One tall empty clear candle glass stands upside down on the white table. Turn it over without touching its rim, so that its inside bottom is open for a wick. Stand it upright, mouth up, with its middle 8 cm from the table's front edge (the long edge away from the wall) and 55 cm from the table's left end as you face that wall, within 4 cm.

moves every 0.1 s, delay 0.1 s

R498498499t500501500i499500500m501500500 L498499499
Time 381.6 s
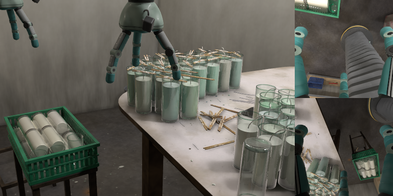C520 R496548434500600500406500535142t500418647i571541647m429541647e488466367 L403543492500600500594500465142t500582647i571459647m429459647e332486491

R500503500502499501500t500509500i492496500m508496500
R501510500504497502500t500512500i490494500m510494500
R506523499510494506500t500511500i491494500m509494500
R511535496516491510500t500508499i491495499m509495499
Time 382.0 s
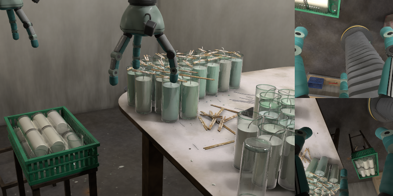C520 R497552435497600504405496531125t500430647i561535647m439535647e490470365 L403543492500600500594500465142t500582647i571459647m429459647e332486491

R515539491519492512500t500506500i497498500m503498500
R516534487518495510500t500505500i497498500m503498500
R514527484516497508500t500499501i496498501m504498501
R512524483515498507500t500494500i500500499m500500499e500578461
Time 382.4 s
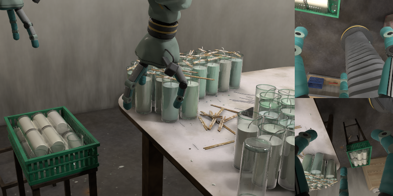C520 R502565432483595525405477521113t500435647i556532647m444532647e495491350 L403543492500600500594500465142t500582647i571459647m429459647e332486491

R510521483514499506500t500502500i498499500m502499500e493603464
R509518483512502504500t500503500i497498500m503498500e486605473
R510516478510504503500t500516500i482490500m518490500e481579477
R510514477509505502500t500503500i499500500m501500500e482550481 L499499499
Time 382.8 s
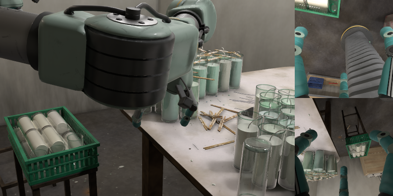C520 R506572427477589540407468517103t500438647i550529647m450529647e490525339 L403543492500600500594500465142t500582647i571459647m429459647e332486491

R510513478509505501500e482536481
R514516472513509499500t500495499
R520521462517514496500
R523522454520520491500
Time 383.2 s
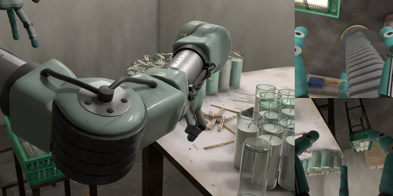C520 R512578418482581555409465521107t500438647i553531647m447531647e481541329 L403544492500600500594500465142t500582647i571459647m429459647e332486491

R523520453520523487500
R520516458518524484500
R518514463516524482500
R516511469515523480500
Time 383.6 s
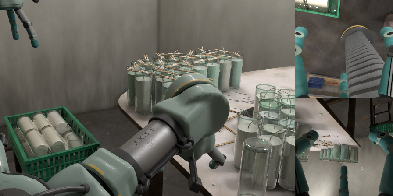C520 R521584403513566574412474540108t500438646i553531647m447531647e458562318 L403543491500600500594500465142t500582647i571459647m429459647e332486491

R515511473515523479500
R514510477515523478500
R513511479514522477500
R512510482514521476500
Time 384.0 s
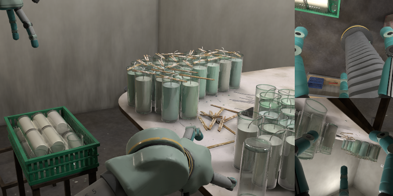C520 R528588394549544575421487559108t500438646i553531647m447531647e436579323 L403544492500600500594500465142t500582647i571459647m429459647e332486491

R512510485514521476500
R510509488513519477500
R509508491511517478500
R507507494508513483500
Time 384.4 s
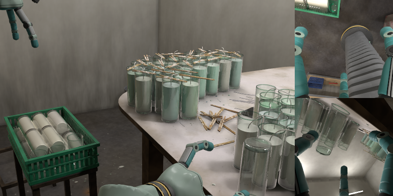C520 R533591390574515566434497575108t500438646i553531647m447531647e420591338 L403543492500600500594500465142t500582647i571459647m429459647e332486491

R505505496506510488500
R502502497504506493500
R500500498
hold
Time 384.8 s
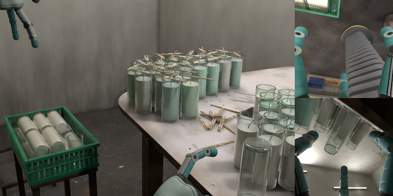C520 R534592388581503559441500581108t500438646i553531647m447531647e417594346 L403543492500600500594500465142t500582647i571459647m429459647e332486491

hold
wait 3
R498497500
hold
R498497499
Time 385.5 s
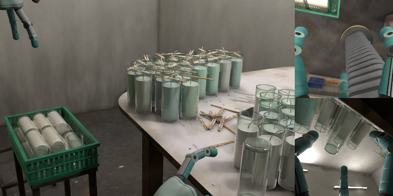C520 R534592388581503559441500581108t500438646i553531647m447531647e417594346 L403543492500600500594500465142t500582647i571459647m429459647e332486491

hold
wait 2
R503499503t500506500i497498500m503498500
R508500507
R516501515i497498500m503498500
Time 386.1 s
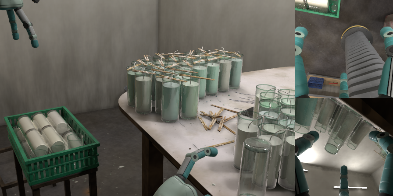C520 R535592389581503559441500581102t500442646i551530647m449530647e418594346 L403543492500600500594500465142t500582647i571459647m429459647e332486491

R523501520t500500501m501499500
R527500522500500499500t500503500i494496500m506496500
R527500521t500497500i499499500m501499500
R524500518t500503500i494496500m507496500
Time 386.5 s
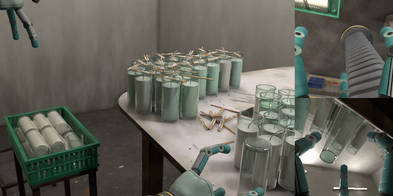C520 R545593397581502559441500581094t500444647i547527647m452527647e427594352 L403544492500600500594500465142t500582647i571459647m429459647e332486491

R519499514t500501500i498499500m502499500e521497518
R513499509t500504500e515498514
R508498506t500501500i498499500m502499500
R504498503t500505500i492496499m508495499
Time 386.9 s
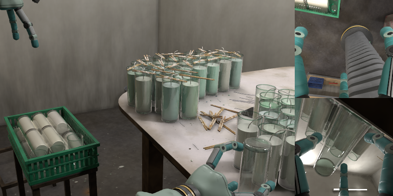C520 R551593401581502559441500581090t500446647i545526647m455526647e433593357 L403544492500600500594500465142t500582647i571459647m429459647e332486491

Rt500501500i499499500m501499500
Rt500501500i502501500m498501500
Rt500504500i497498500m503498500
Rt500512500i490494500m510494500
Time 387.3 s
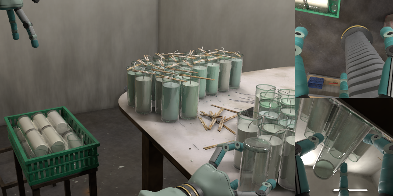C520 R551593401581502559441500581085t500449647i543525647m457525647e434593357 L403543492500600500594500465142t500582647i571459647m429459647e332486491

Rt500512500
Rt500508500i490494500m510494500
Rt500502499i498498499m502498499
Rt500507498i494495498m506495498
